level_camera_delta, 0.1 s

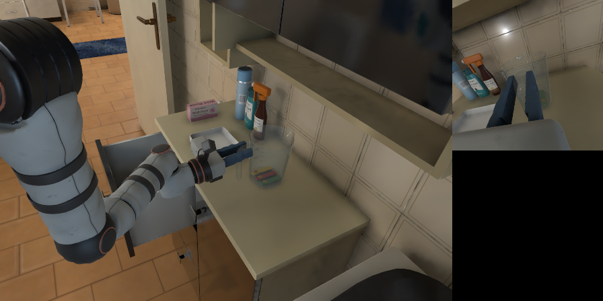R 67 489 641, 89 -10 45, 45 0 -89, 22. Camera 862, 2 60 80, 100 -3 0

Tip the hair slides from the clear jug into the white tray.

R500500500500500500494
